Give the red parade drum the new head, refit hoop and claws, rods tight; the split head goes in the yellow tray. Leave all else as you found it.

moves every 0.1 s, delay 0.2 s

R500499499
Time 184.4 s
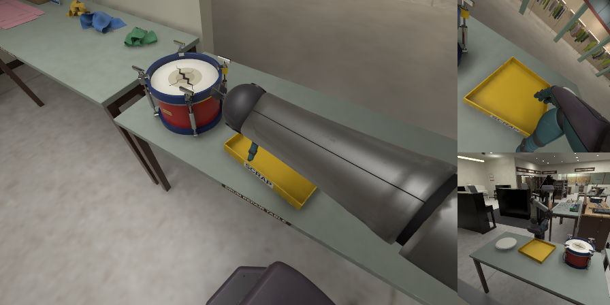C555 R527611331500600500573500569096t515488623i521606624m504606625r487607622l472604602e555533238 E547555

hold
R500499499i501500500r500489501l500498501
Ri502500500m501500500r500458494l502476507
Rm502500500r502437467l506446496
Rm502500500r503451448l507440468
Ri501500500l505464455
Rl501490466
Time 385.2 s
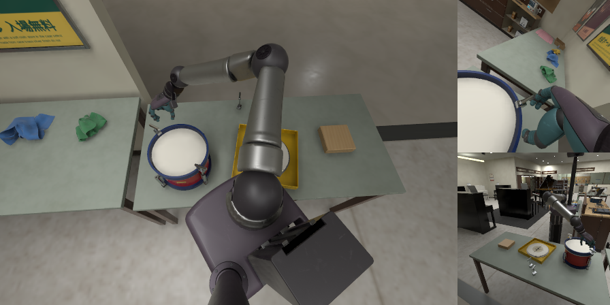C564 R436691386499600491400500504050t515515624i523579625m507580625r490540566l479539560e537598361 E467563

R571519525491533503500
R571519524491533503500
R571519524492533504500
R571519524492533505500
R571519524493533506500
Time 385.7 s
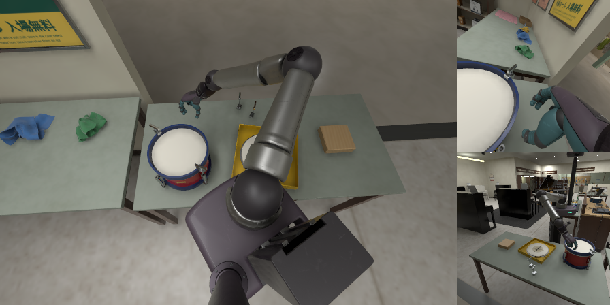C564 R463698396489597480412500548050t515515624i523579625m507580625r490540566l479539560e555597354 E467563

R571519524493534506500
R571519523494533507500
R571519523495533507500
R571519522496533508500
R571519522496533508500
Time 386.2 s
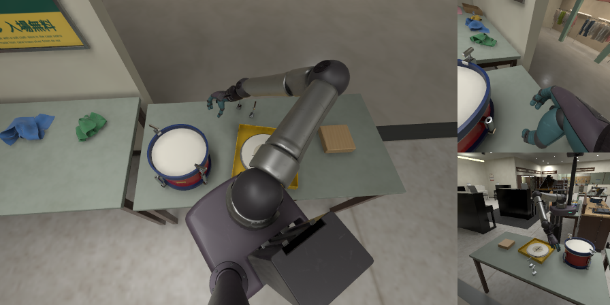C564 R491705406471593479443501582050t515515624i523579625m507580625r490540566l479539560e572603345 E467563

R571519522497533508500
R571519521498533508500
R570519521499533509500
R570519520499533509500
R569521520500533509500
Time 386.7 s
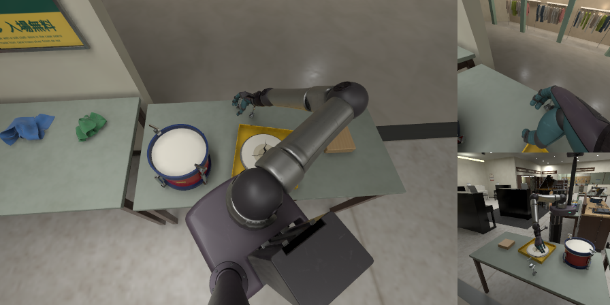C564 R518713416453588492486501599050t515515624i523579625m507580625r490540566l479539560e584612335 E467563

R567524520501533509500
R563532518502530508500
R557541516503527507500
R543540512502521505500
R525528506501513503500
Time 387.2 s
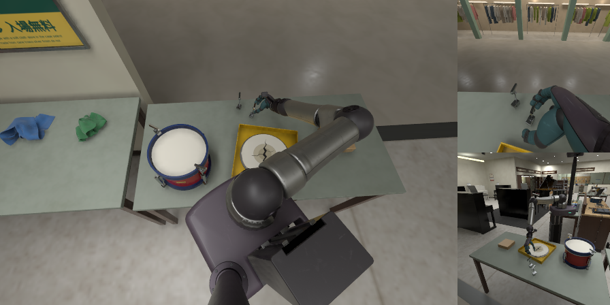C564 R545723426444581516529502596050t515515624i523579625m507580625r490540566l479539560e590628326 E467563

hold
R503504500
hold
hold
hold
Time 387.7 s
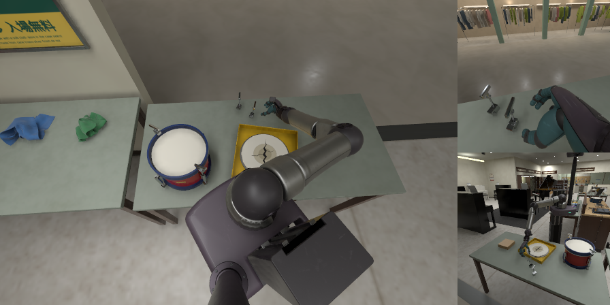C564 R554732429444579525543502590050t515515624i523579625m507580625r490540566l479539560e589636324 E467563

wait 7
Re499498502
Re499497503
Re500501499
Re500501499
Re497489509
